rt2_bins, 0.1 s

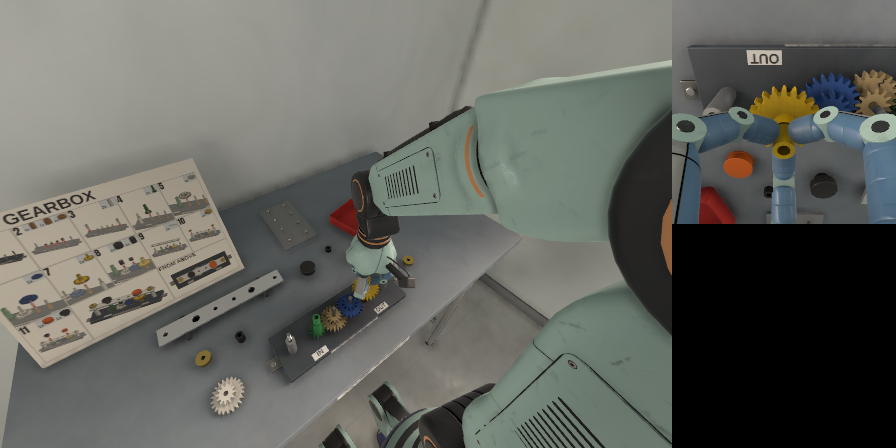R 257 -82 84, 0 0 -100, 51 86 0, 10, tips 0 -13 132, 11 6 133, -12 7 133. Base. Camera 46 161 569, 58 -43 -69, -60 -80 0

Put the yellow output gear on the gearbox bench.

0 132 121 135 128 128 128 255 128 128 128 128 128 128 128 128 128 128 128 128
